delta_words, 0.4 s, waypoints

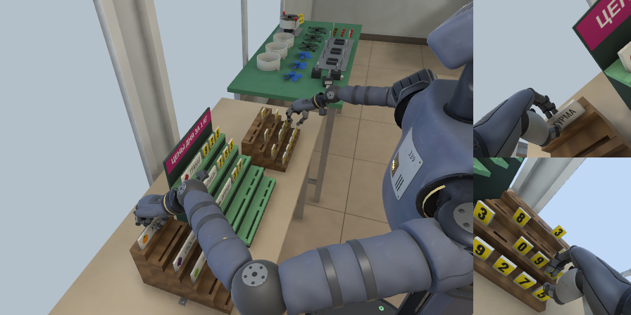R 228 828 1217, -19 97 18, -92 -24 32, 19, tips 15 30 124, 24 63 125, 6 64 125, -10 40 66, -21 39 59. L -266 717 575, -26 96 -2, 90 24 -37, 18, tips 15 -30 124, 23 -63 125, 6 -63 125, -10 -40 66, -21 -40 59. Base. Camera 1729, -3 64 76, 100 4 0

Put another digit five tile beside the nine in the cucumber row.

R right 13 down 38 away 21 tipaway 0 close 1t500500500i500500500m500500500r500500500l500500499 L left 1t499500500m500500500r500500500l500500499 B500500500
